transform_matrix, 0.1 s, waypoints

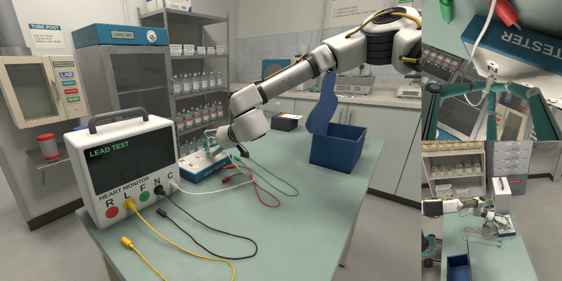R 832 -306 68, 84 -22 -50, 28 96 5, 4, tips 0 -18 197, 4 1 199, -3 1 199. Base. Camera 291 231 387, 65 -67 -36, -73 -68 -4
matrix: -0.469 0.278 0.839 0.832 0.181 0.959 -0.216 -0.306 -0.865 0.051 -0.500 0.068; gripper: 0.004; thumb: 0.000 -0.018 0.197; index: 0.004 0.001 0.199; middle: -0.003 0.001 0.199
base: 0.000 0.000 0.000

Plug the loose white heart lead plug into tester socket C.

matrix: -0.472 0.280 0.836 0.832 0.169 0.959 -0.226 -0.306 -0.865 0.035 -0.500 0.052; gripper: 0.048; thumb: 0.000 0.009 0.186; index: -0.035 -0.020 0.174; middle: 0.036 -0.021 0.173
